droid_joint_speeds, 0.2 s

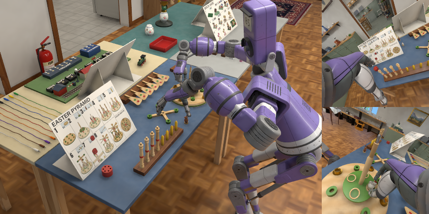R joints 103 55 -71 68 119 -84 -67, 530 -290 79, -19 7 -98, 20 98 3, 20, tips 16 22 125, 16 70 126, 6 44 65, -10 42 58. L joints 54 104 11 120 99 -79 32, 419 353 341, 0 0 -100, -100 0 0, 96, tips 15 12 123, 21 -106 124, 4 -106 125, -13 -107 122. Torso joints 332. Base. Camera 149 1447 1167, 23 -78 -58, -96 -29 0

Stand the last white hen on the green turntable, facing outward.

[0.14, 0.09, 0.10, 0.16, 0.00, 0.07, 0.54, 0.67, -0.003, -0.012, 0.000, -0.002, 0.015, 0.000, 0.000, 0.001, 0.019, 0.000, -0.004, 0.014, 0.00, 0.00, 0.00, 0.00, 0.00, 0.00, 0.00, 0.00, 0.000, 0.000, 0.000, 0.000, 0.000, 0.000, 0.000, 0.000, 0.000, 0.000, 0.000, 0.000, 0.000, 0.000, 0.000, 0.00]
